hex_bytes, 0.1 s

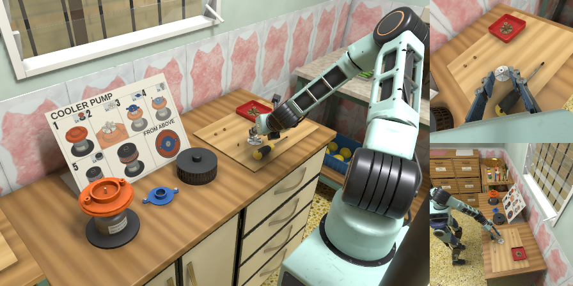R 183 714 1061, -14 70 70, 98 -1 21, 40. Base. Camera 1637, 2 59 81, 100 -3 0

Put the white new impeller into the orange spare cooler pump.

80180387D8097FB7F7B5B800800800
